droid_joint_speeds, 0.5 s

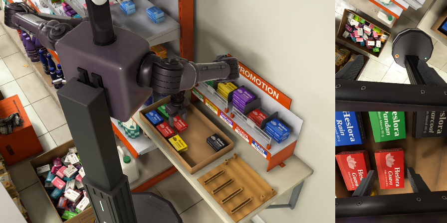R joints 67 23 -115 91 -56 -22 91, 359 -80 867, 0 0 -100, 91 -41 0, 65. L joints 105 86 -128 141 -74 -17 142, 260 292 1058, 0 0 -100, 0 -100 0, 110. Torso joints 924. Base. Camera -718 -750 2240, 58 39 -72, 52 -86 -5

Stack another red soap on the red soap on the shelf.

[-0.04, -0.05, -0.06, -0.11, 0.09, 0.02, -0.04, 0.41, 0.00, 0.00, 0.00, 0.00, 0.00, 0.00, 0.00, 0.00, 0.000, 0.000, 0.000, 0.000]
